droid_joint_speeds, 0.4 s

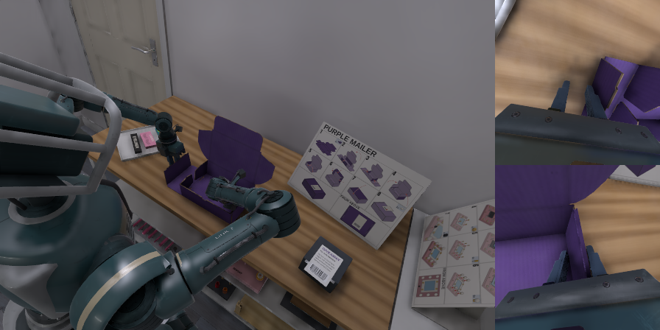R joints 100 18 -126 103 49 -64 90, 540 -92 33, 63 -11 -77, 14 -96 25, 34. L joints 100 49 -121 94 103 -60 47, 488 249 26, 3 -17 -99, 15 -97 17, 30. Torso joints 341. Base. Camera 3 -446 821, 61 41 -68, 64 -76 10

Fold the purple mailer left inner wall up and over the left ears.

[0.00, 0.00, 0.00, 0.00, 0.00, 0.00, 0.00, 0.69, 0.09, -0.04, 0.01, 0.04, 0.04, -0.06, 0.07, 0.72, -0.001, 0.000, 0.000, 0.000]
